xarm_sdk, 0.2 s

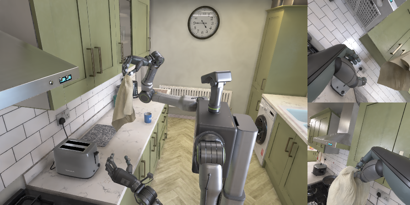R 560 -22 1576, 32 67 -67, 70 31 64, 0, tips 19 45 149, 25 65 150, 2 61 151, -14 57 145, -33 60 129. L 526 224 1174, 49 -85 17, -78 -52 -34, 60, tips 18 -17 148, 25 -95 149, 5 -95 149, -15 -96 145, -33 -98 130. Camera 172 999 1828, 20 -91 -37, -97 -22 2
right.set_servo_cartesian([560.5, -21.7, 1576.4, 136.2, -21.8, 133.6])
right.set_gripper_position(0)
right.move_thumb(18.6, 44.9, 148.7)
right.move_index(24.7, 64.9, 150.4)
right.move_middle(2.4, 60.8, 150.6)
right.move_ring(-14.3, 57.0, 145.0)
right.move_little(-33.1, 60.0, 129.5)
left.set_servo_cartesian([526.5, 223.6, 1174.1, -63.0, -67.7, -175.3])
left.set_gripper_position(446)
left.move_thumb(18.0, -16.9, 148.3)
left.move_index(24.9, -94.5, 149.1)
left.move_middle(5.0, -94.6, 149.1)
left.move_ring(-14.7, -95.6, 144.7)
left.move_little(-32.9, -97.9, 130.0)

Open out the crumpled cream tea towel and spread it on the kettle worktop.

right.set_servo_cartesian([560.4, -21.5, 1576.5, 136.2, -21.8, 133.6])
right.move_thumb(24.9, 95.4, 119.3)
right.move_index(22.5, 35.7, 135.4)
right.move_middle(6.6, 43.3, 140.4)
right.move_ring(-13.2, 50.8, 142.0)
right.move_little(-33.0, 60.5, 129.5)
left.set_gripper_position(448)
left.move_thumb(18.2, -16.5, 148.3)
left.move_index(24.8, -94.6, 148.8)
left.move_middle(5.0, -93.8, 148.6)
left.move_ring(-14.8, -95.8, 144.7)
left.move_little(-32.9, -97.8, 130.0)
